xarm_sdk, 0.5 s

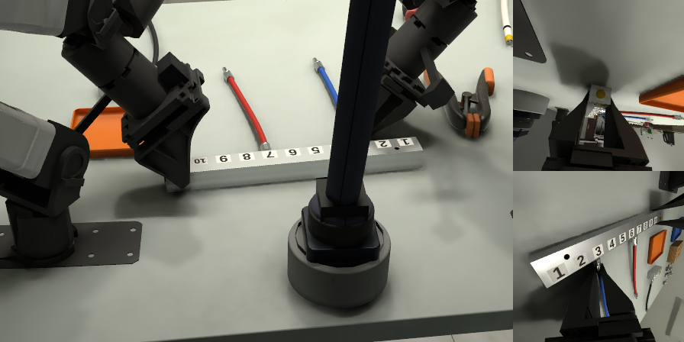R 225 -51 20, -8 65 -76, -8 75 65, 10. L 163 164 17, 7 -63 -78, 99 11 0, 30. Camera -638 103 578, 82 -3 -58, -4 -100 -1
right.set_servo_cartesian([224.8, -50.5, 20.2, 139.4, -0.2, -173.5])
right.set_gripper_position(112)
left.set_servo_cartesian([162.8, 163.5, 17.4, -179.7, 39.1, 96.6])
left.set_gripper_position(338)

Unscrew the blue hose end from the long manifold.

right.set_servo_cartesian([225.0, -52.1, 18.5, 122.4, -0.2, -173.7])
right.set_gripper_position(0)
left.set_servo_cartesian([162.9, 163.7, 17.3, -179.8, 39.1, 96.4])
left.set_gripper_position(225)
